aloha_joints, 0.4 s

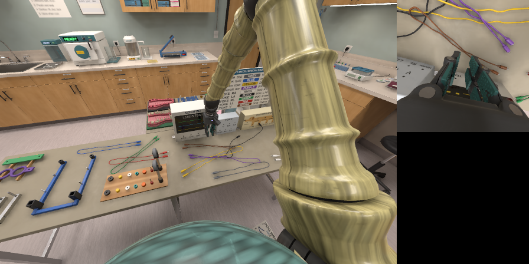R joints 136 5 -1 105 -7 -31 3, 734 -274 931, 0 -1 -100, 3 100 -1, 23. Torso joints 661. Base. Head -16 42. Camera 131 -24 1516, 71 -21 -67, -28 -96 0
[2.374, 0.095, -0.020, 1.833, -0.118, -0.542, 0.047, 0.20, 0.661, 0.000, 0.000, 0.000, -0.280, 0.732]

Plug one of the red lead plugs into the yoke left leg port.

[2.369, -0.050, 0.083, 1.822, -0.043, -0.547, 0.157, 0.20, 0.661, 0.000, 0.000, 0.000, -0.278, 0.731]
